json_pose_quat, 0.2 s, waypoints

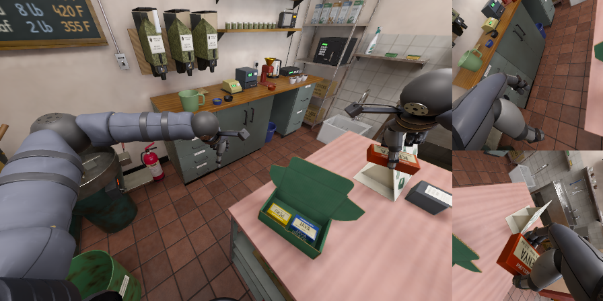R 536 -350 423, -13 -32 -94, 92 -39 1, 57, tips 15 8 125, 24 80 126, 6 80 125, -10 41 60, -21 40 54. L 561 135 303, 0 0 -100, -100 0 0, 79, tips 15 0 125, 24 -94 126, 6 -94 125, -10 -41 66, -22 -39 59. Base. Camera 134 19 697, 75 17 -64, 23 -97 0
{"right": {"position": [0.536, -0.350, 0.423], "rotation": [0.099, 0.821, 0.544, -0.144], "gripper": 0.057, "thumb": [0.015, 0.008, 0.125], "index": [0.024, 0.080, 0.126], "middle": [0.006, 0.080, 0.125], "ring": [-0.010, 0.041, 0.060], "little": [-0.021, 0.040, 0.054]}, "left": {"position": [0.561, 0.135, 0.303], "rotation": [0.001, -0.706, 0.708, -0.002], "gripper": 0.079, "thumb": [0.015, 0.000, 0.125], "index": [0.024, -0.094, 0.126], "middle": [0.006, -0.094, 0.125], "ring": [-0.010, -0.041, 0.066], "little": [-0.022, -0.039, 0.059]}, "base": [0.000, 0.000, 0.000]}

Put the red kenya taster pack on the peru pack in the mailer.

{"right": {"position": [0.534, -0.250, 0.416], "rotation": [0.095, 0.832, 0.528, -0.146], "gripper": 0.043, "thumb": [0.015, 0.014, 0.125], "index": [0.024, 0.078, 0.125], "middle": [0.006, 0.078, 0.125]}, "left": {"position": [0.561, 0.134, 0.302], "rotation": [0.001, -0.709, 0.705, -0.001], "index": [0.024, -0.093, 0.125], "middle": [0.005, -0.094, 0.125], "ring": [-0.010, -0.041, 0.067], "little": [-0.021, -0.039, 0.059]}}
